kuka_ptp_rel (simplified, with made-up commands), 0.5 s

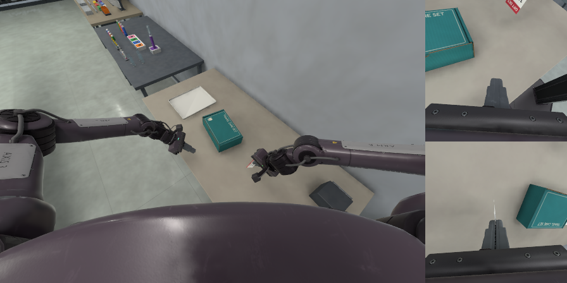R joints 83 72 -122 131 -37 -38 -2, 371 -217 180, 38 11 -92, 67 66 35, 0. L joints 79 38 -123 81 -22 35 49, 472 81 139, -15 -70 -70, -99 11 10, 0. Torso joints 934. Base. Camera 124 -5 790, 52 -3 -85, -5 -100 0

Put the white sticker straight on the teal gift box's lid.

R: PTP_REL {A1 -14.50, A2 -34.67, A3 16.29, A4 -13.42, A5 -19.75, A6 -22.03, A7 53.53}
R: GRIP(0.4)
L: PTP_REL {A1 0.00, A2 0.12, A3 -0.01, A4 0.29, A5 0.05, A6 -0.25, A7 -0.02}
L: GRIP(0.2)
